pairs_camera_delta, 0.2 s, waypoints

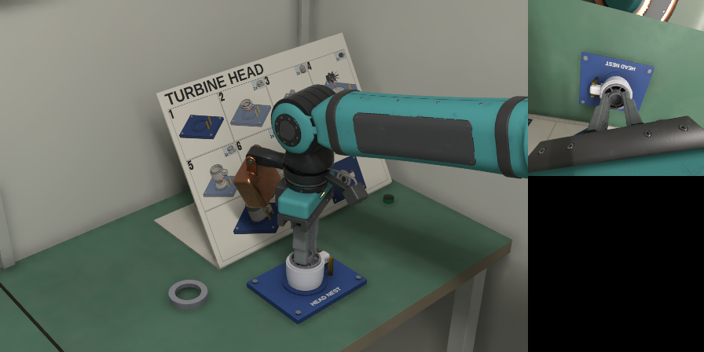R 64 114 1224, 1 86 51, -42 46 -78, 24. Camera 787, -1 -86 -50

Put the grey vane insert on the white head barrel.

position x=+0 y=+12 z=+7 grip=-9
